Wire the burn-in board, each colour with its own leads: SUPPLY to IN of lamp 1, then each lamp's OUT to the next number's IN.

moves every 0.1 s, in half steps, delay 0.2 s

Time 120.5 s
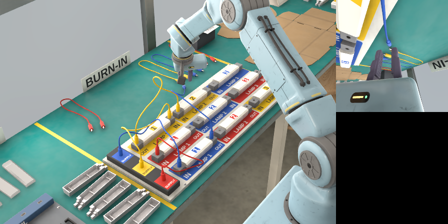C537 R498724583496597523402500483021e536628516

R500502500500500500500
hold
hold
R502504505496506500500
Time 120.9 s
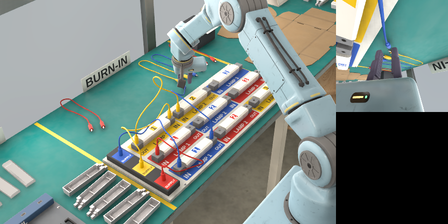C537 R498726583496597524402500482021e535629516

R503508508492512498500
R501514512492514498500
R499520511493512501500
R503524508495508502500
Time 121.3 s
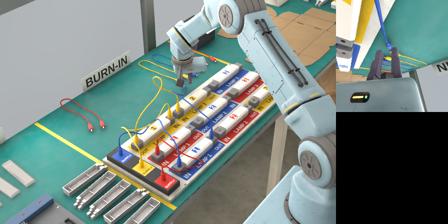C537 R498727585498598520401501488021e535631517

R503524504496504500500
R499518502
R500514500
R500506500
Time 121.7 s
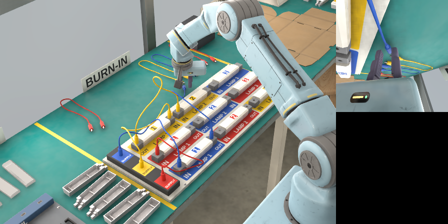C537 R498732586499599516400500493021e534637520

R500502500
R500502500501500498479
hold
hold
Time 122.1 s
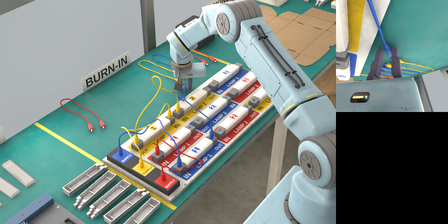C537 R498733586499599517400500493021e534638521

hold
hold
hold
hold
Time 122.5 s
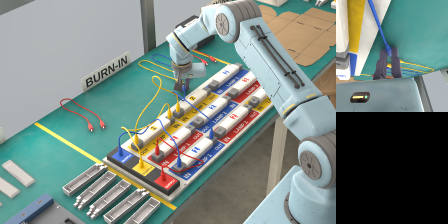C537 R498734586500599517400501493010e533638520

hold
R500500500500500500510
R500500500500500500506
hold
hold
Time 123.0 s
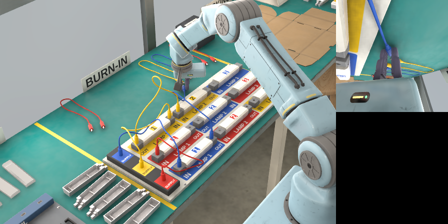C537 R498733586500599517400501493013e533638520

R498500499508500502500
R499500497521500502500
R500500496529500501500
R500502496531500501500
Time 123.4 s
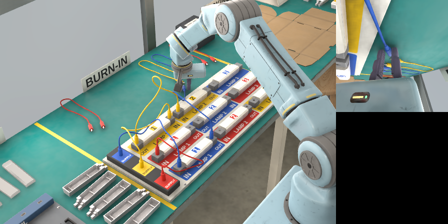C537 R498734586499598521400500493017e533637520

R500502496524500501500
R499500497511498501500
hold
hold
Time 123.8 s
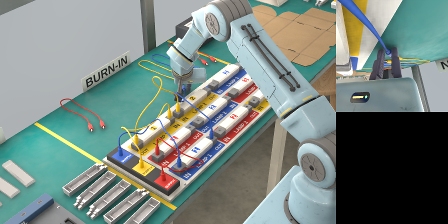C537 R498734585497592539400500493017e527632513

R500500500500502500483
hold
hold
hold
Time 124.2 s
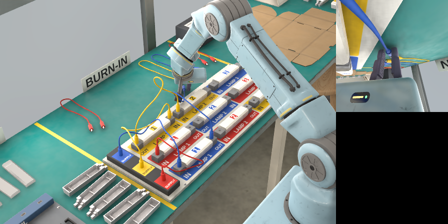C537 R498734585497592540400500493012e526631512

hold
hold
hold
hold
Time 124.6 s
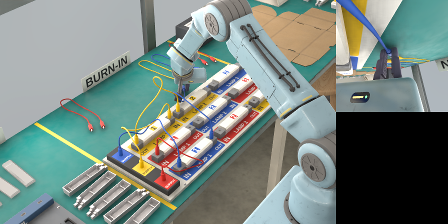C537 R498734585497592540400500493010e526631512

R506474497496502500500
R513448493489506499500
R518438491482512500500
R521444491478514500500
R526444489475516500500e545476508
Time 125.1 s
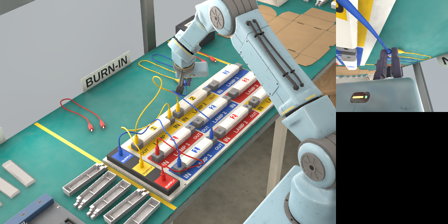C537 R500726584499594535400500497010e529628512

R527446487472516501500
R527458487471518503500
R528474485470518505500
R528488485472518506500
